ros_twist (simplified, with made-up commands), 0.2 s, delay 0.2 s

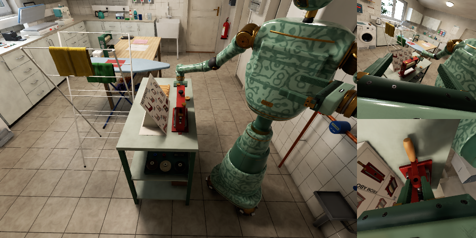R 133 -626 101, 42 40 -82, -68 74 2, 23. L 438 102 593, -21 -98 -7, -97 20 9, 110. Base. Camera 1022 149 834, -58 -51 -64, -68 74 2

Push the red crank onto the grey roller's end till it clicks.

right_twist: {linear: {x: 0.004, y: 0.005, z: 0.000}, angular: {x: 0.00, y: 0.00, z: 0.00}}
right_gripper: {position: 0.000}
left_twist: {linear: {x: 0.000, y: 0.000, z: 0.000}, angular: {x: 0.00, y: 0.00, z: 0.00}}
left_gripper: {position: 0.110}
cmd_vel: {linear: {x: 0.000, y: 0.000}, angular: {z: 0.00}}
